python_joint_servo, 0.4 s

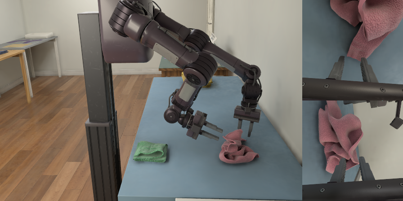R joints 59 13 -131 94 -50 -102 97, 410 -102 880, 91 -16 -37, 37 -6 93, 28. L joints 59 -13 -58 4 -61 -37 -19, 547 32 823, -8 2 -100, -94 34 8, 35. Torso joints 871. Base. Camera 257 -1270 1446, -10 94 -33, 100 9 -4
right.servo_j([1.025, 0.220, -2.291, 1.642, -0.878, -1.778, 1.686])
right.gripper.move(0.028)
left.servo_j([1.038, -0.229, -1.014, 0.076, -1.067, -0.648, -0.340])
left.gripper.move(0.035)
torso.move(0.871)
base.move(0.000, 0.000, 0.000)

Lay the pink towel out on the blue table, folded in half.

right.servo_j([1.071, 0.177, -2.344, 1.582, -0.873, -1.695, 1.727])
left.servo_j([0.986, -0.239, -0.731, 0.052, -0.847, -0.883, -0.641])
left.gripper.move(0.032)
